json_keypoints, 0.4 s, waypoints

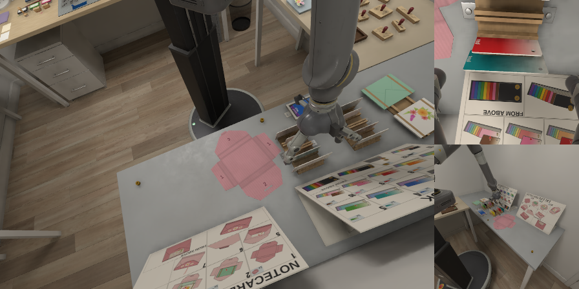R 597 -252 909, 24 -16 -96, 56 83 0, 152, tips 0 -89 176, 30 125 157, 0 87 178, -30 124 158. Base. Camera 562 -574 1516, -35 26 -90, 81 57 -16
{"arm": {"points": [568.2, -232.4, 1023.8, 548.6, -323.1, 909.0, 645.2, -180.7, 908.9], "thumb": [0.0, -88.7, 175.9], "index": [30.3, 124.7, 156.8], "middle": [0.0, 86.7, 178.0], "ring": [-30.3, 123.7, 158.0]}, "base": [0.0, 0.0, 0.000]}

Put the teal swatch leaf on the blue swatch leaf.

{"arm": {"points": [534.5, -210.9, 944.2, 547.4, -322.8, 848.9, 642.9, -179.7, 848.9], "thumb": [0.0, -88.5, 175.8], "index": [30.3, 124.5, 157.0], "middle": [0.0, 85.8, 178.2], "ring": [-30.3, 125.6, 156.1]}, "base": [0.2, 0.0, 0.000]}
